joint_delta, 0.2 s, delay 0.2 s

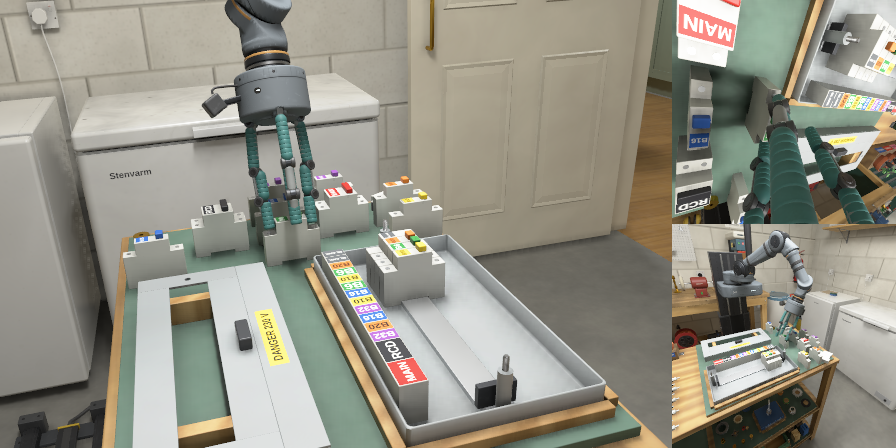R joints -13 -16 53 94 -45 57 -24, 570 110 88, 1 -42 -91, 87 -45 21, 53. Torso joints 872. Base. Camera 438 -702 428, 21 89 -40, 97 -25 -5

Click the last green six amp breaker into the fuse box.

R502503459507501534466490 B500500500
